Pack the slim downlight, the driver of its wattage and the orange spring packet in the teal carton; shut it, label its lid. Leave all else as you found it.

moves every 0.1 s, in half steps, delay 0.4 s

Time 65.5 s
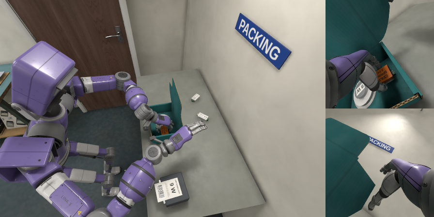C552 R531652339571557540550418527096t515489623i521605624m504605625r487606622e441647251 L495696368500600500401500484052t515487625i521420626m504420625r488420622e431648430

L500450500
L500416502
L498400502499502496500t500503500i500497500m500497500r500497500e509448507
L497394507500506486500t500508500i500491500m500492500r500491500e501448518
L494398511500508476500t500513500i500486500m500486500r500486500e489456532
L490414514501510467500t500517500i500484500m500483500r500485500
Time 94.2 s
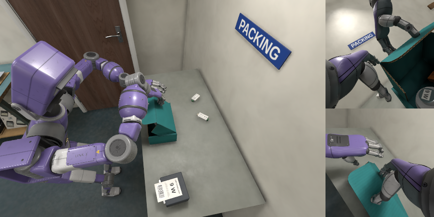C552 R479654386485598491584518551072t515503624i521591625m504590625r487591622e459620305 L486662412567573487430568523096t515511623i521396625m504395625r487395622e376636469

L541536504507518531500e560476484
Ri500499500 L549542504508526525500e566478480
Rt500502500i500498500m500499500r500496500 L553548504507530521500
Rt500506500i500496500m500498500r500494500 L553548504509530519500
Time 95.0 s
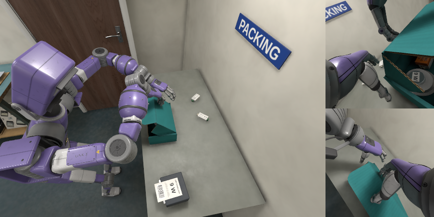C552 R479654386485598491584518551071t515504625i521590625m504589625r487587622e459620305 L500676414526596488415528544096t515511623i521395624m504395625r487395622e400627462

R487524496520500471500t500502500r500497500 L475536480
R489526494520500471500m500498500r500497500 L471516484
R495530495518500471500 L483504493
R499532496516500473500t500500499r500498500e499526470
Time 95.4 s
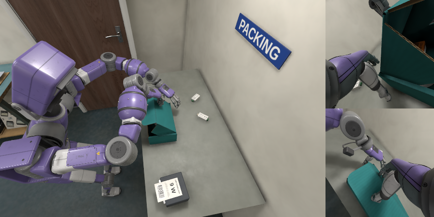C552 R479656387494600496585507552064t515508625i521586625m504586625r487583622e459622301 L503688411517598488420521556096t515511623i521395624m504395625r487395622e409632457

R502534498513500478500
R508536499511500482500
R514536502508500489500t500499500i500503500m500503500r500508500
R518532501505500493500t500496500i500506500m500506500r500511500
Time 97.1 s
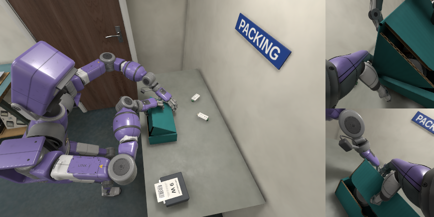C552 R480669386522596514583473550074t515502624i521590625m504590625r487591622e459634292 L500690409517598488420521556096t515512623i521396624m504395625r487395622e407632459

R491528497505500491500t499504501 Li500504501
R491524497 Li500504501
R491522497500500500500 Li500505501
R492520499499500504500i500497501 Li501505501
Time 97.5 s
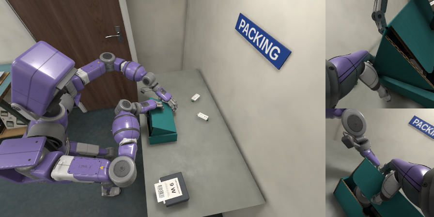C552 R480672386530594518580466549072t514504624i521591625m504590625r487591622e458638290 L500690409517598488420521556096t515512623i521396625m504395625r487395622e407632459

R494516499492500513500t500503500 L503490504i501506502
R496512501485500523500i500495501m500499500e504480515 L505474507i501506502m500502500
R498510502480500529500e507472517 L508450513498500502500t500496501i500503501m500506500r500504500
R496512503481498531500i500495501 L509432519499500504500i500498499
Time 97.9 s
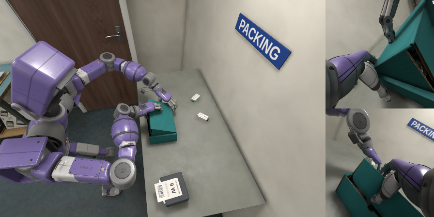C552 R478675386531593519580464548074t514503625i521593625m504591625r487591622e457641290 L500690409517598488420521556096t515512623i521399625m504395625r487395622e407632459

R496516501481498531500 L504424526496502511500t500496501m500506501r500504500
R498516502481500531500 L494426529493502519500t500496500m500501500r500505500
R498516502480500529500t500501500 L490440524493502519500t500493501i500502500m500502500
R500514502484500527500i500496500m500498501 L492458515494502515500t500497500i500504500m500502500r500502500
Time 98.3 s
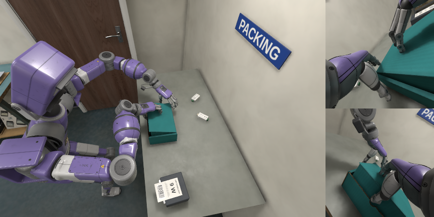C552 R476677386514599509584483551071t515505625i521591626m504591625r487591622e458637293 L501681411516598488419520556093t515509624i521402626m504399625r487398622e407629459

R500510502489500520500t500498500 L495476509t500497500r500501500
Ri500497499m501500500 Lt500501500i499500500
Rt500497500i500501500m501500500 L500498500t499500500i500499500
Ri500503500m501500500 Li499500500
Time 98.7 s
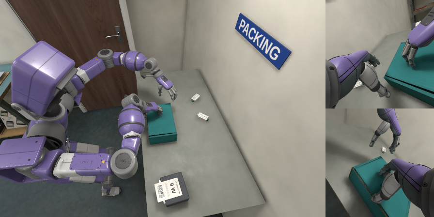C552 R475680385494600496585507552069t515506625i521590626m504590625r487591622e459635298 L499669416504598483418513556085t515503625i521403626m504402625r487402622e407626458

Ri500499500m500499500r500499500 Li500501500m500501500
R499488494t501505499i500492499m500493500r500493500 Lt500495500i500506500m500507500r500506500
R500468486502500498500t501510500i500490500m500488501r500488500 Lt500489500i501511500m500512500r500511500
R507464454505502491500t500510500i500488500m500488500r500488500e502480449 Li500511500m500512500r500511500
R509480418510504486500t500511500i500488500m500488500r500488500e495492406 Lt500490500i500511500m500512500r500511500
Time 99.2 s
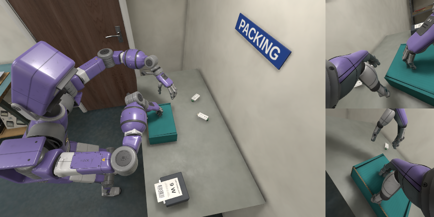C552 R475680385490599494585512551071t514504625i521589626m504591625r487591622e459635300 L499668416503598483418512556084t515503625i521403625m504403625r487403622e407625458

R511494391512506484500t500510500i500489500m500488500r500489500e485508377 Lt500491500i500512500m500512500r500512500
R510500385513506482500t500510500i500495500m500495500r500495500e473510367 Lt500491500i500512500m500512500r500512500
R512502383513506482500t500504500i500497500m500495500r500496500 Lt500491500i500512500m500512500r500512500
R512500381511506482500t500503499i500497499m500498499r500498500 Lt500491500i500513500m500512500r500513500
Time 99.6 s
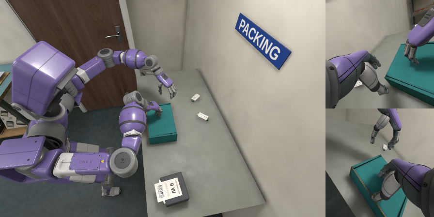C552 R476675379494600496586507551050t515513625i521577626m504579625r487579622e459633289 L499668417503598483418512556063t515493625i521415626m504415625r487414622e407625458

R512500383511506482500t500500499i500499500m500499500r500499500 Lt500490500i500512500m500511500r500513500
R510502385511504480500t500501500i500499500m500499500r500499500 Lt500489500i500506500m500506500r500506500
R508504385513506480500t500507499i500497500m500498500e404502379 Lt500491500m500501500r500504500
R506504386513506480500t501514497i500493498m500496498e394492391 Lt501495498i500505499m500503499
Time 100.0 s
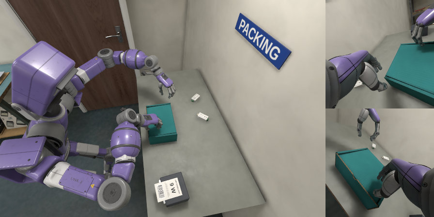C552 R479675356507600506588491547032t515522625i521569625m504570625r487570622e451635262 L499668417503598483418512556038t515482625i521429626m504430626r487428622e407625458

R504506384515508479500t500501500i500501500m499500500e381486399 Lt500497500i500502500m500502500
R502506382517508477500m500501500 Lt500497499i500502499m500501499
R496508381518508475500m500502501 Lt500491498i500503499m500501499
R492510382518508473500 Lt500498500i500499500m499500500
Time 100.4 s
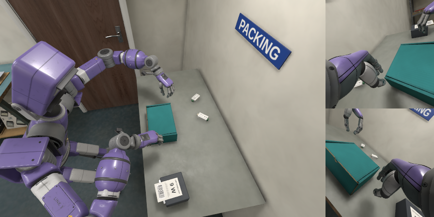C552 R481675332522597514587474542026t515526624i521566625m504568625r488569622e431636238 L499668416503598483418512556018t515471625i521438626m504438626r487438622e407625458

R489510392516508473500 Lt500497499i500502500m500501500
R489510407514506475500 Lt501495499i500504499m500502500
R491510414515506477500 Lt500502501i500499501m500500501
R494514420515506479500e444488491 Li500497501
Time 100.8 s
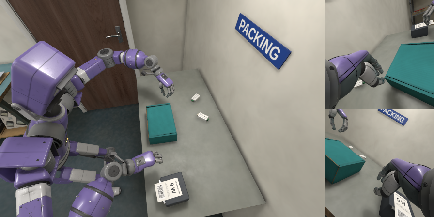C552 R481676309539589524583455533027t515526624i521568625m504568625r488569622e404631222 L499668416503598483418512556009t515465623i521442625m504440624r487439622e407625458

R498520421513506480500
R505526439512504484500 Lm500499500
R513534470507502491500
R518530497
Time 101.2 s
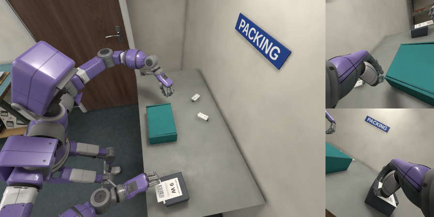C552 R480678290554578530575439524028t515525624i521568625m504568625r488569622e388624219 L499668416503598483418512556007t515463623i521442625m504441625r487439622e407625458

hold
R504504501
hold
R500500500
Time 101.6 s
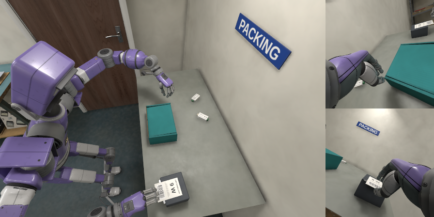C552 R481683280562571534570431518028t515525624i521568625m504568625r488569622e389626219 L499668416503598483418512556012t515467624i521440626m504440626r487439622e407625458

R504504501
R515508506
R526510508
R530508508
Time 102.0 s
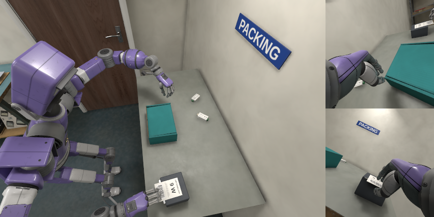C552 R482685280562571534570431518028t515525624i521568625m504568625r488569622e389627219 L499668416503598483418512556012t515467624i521440626m504439626r487439622e407625458

R523500506t500504500i500497500m500496500r500496500
R512490502t500503500i500498500m500499500
R502486500t500501500i500499500m500499500r500498500
Rt500501500i500499500m500499500r500499500
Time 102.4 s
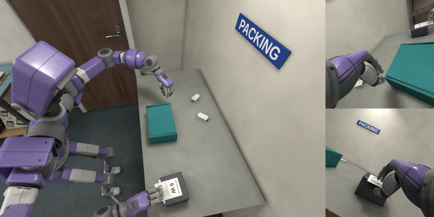C552 R486686281562571534570431518028t515525624i521568625m504568625r488569622e394628220 L499668416503598483418512556012t515467624i521440626m504439626r487439622e407625458

Rt500506498i500496499m500497499
Rt500499500i500501500m500501500
Rt500503500i500498500m500499500r500495500
Rt500497502i500501501r500498500
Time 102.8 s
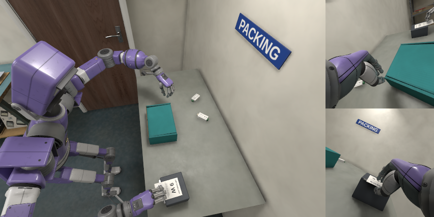C552 R488685282562571534570431518024t515528624i521566625m504567625r488566622e394628220 L499668416503598483418512556012t515467624i521440626m504439626r487439622e407625458

Rt500502501i500496501m500496501r500495500
Rt500503500i500495500m500496500r500495500
Rt500506500i500494500m500495500r500495500
Rt500505500i500493500m500494500r500494500
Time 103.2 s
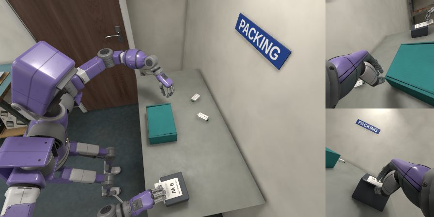C552 R488685281562571534570431518020t515530624i521564625m504566625r487563622e394628220 L499668416503598483418512556012t515467624i521440626m504439626r487439622e407625458

Rt500504500i500494500r500494500
Rt500505500i500493500m500495500r500494500
Rt500505500i500494500m500494500
Rt500505500m500494500r500499500
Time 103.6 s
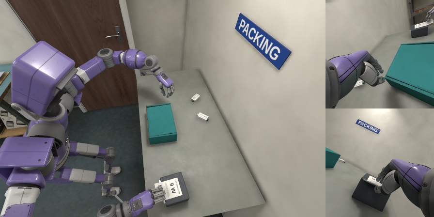C552 R488685281562571534570431518012t515533624i521559626m504560625r487558622e394628220 L499668416503598483418512556012t515467624i521440626m504439626r487439622e407625458

Rt500503498i500496498m500499499r500498499
Rt501510496i499494497m500499498r501496498
Rt502516493i499491496m500497497
R500502500500500500500t502518493
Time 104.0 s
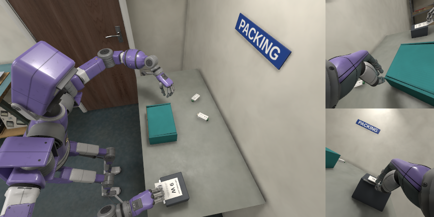C552 R488684281562571534570431518002t515537625i521553626m504554626r487553623e394628219 L499668416503598483418512556012t515467624i521440626m504439626r487439622e408625458

hold
hold
R498480498t502516494
R496454499
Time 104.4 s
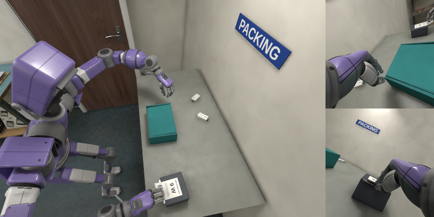C552 R488684282562571534569430518000t515538624i521550625m504553624r488552622e394628220 L499668417503598483418512556012t515467624i521440626m504439626r487439622e407625458

R492420499
R492402503
R500400524m501496498
R506414552
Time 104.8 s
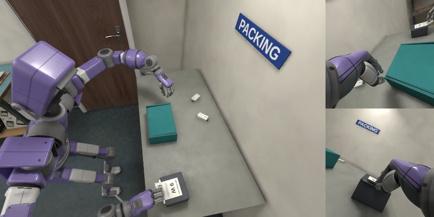C552 R488683282562571534569430518000t515539624i521550625m504552624r488551621e394628219 L499668416503598483418512556012t515467624i521440626m504439626r487439622e407625458

R515446581
R519472598
R521492606
R519498606
